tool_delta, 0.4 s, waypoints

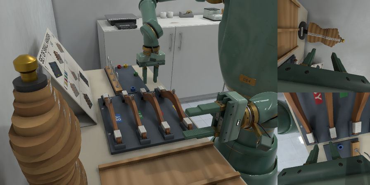R 50 412 854, 0 100 0, -96 0 -28, 35. L 116 298 392, -96 0 -27, 0 -100 0, 52. Base. Camera 487, 0 49 87, 100 0 0

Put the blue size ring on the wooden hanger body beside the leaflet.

R456564509500500500500 L500500500 B500500500
